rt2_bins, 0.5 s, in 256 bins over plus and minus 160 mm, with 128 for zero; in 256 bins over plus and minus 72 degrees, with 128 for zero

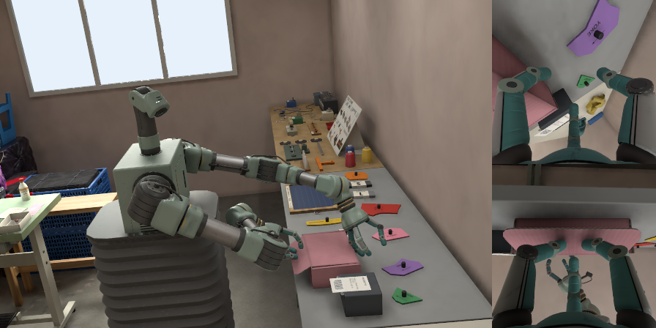R 452 61 78, 76 1 -65, 32 87 38, 29, tips 0 -22 146, 19 11 147, -20 11 147. L 700 1 90, 38 -45 -81, 92 25 29, 79, tips 0 47 147, 41 -23 146, -41 -24 146. Base. Camera 362 -1460 934, -3 95 -32, 99 -1 -11

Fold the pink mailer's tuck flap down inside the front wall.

0 120 129 189 128 128 129 200 128 128 128 128 128 128 128 128 128 128 128 128 128 128 128 112 128 128 128 129 128 129 128 128 128 128 128 128
